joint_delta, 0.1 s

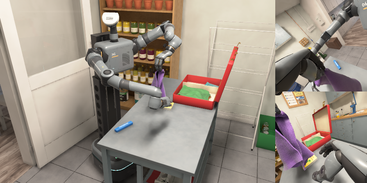R joints 71 30 -63 47 139 -82 -24, 580 -5 972, -74 36 -57, 43 90 0, 62, tips 17 8 124, 27 86 125, 6 86 124, -16 86 121. L joints -63 139 82 105 158 -53 -55, 479 66 1170, 0 -24 -97, -2 97 -24, 0, tips 15 -43 121, 24 -54 124, 6 -58 125, -13 -50 121. Torso joints 673. Base. Camera 1565 -1035 1748, -69 58 -44, 65 76 -2

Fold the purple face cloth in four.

R491519498536505520510501t500500500i500499500m500500500r500500500 Lt506477489i498517492m500509495r500499500 B500500500
